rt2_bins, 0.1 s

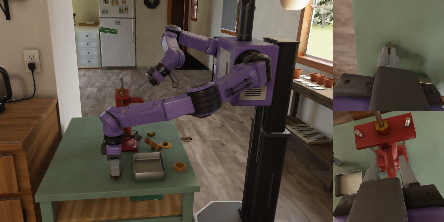R 497 2 254, 70 4 -71, 6 -100 0, 44. L 584 312 32, 0 0 -100, 8 -100 0, 4. Base. Camera 453 1287 616, -5 -94 -33, -100 5 2

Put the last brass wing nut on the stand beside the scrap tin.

0 128 128 128 128 128 128 135 128 128 128 128 128 128 254 128 128 128
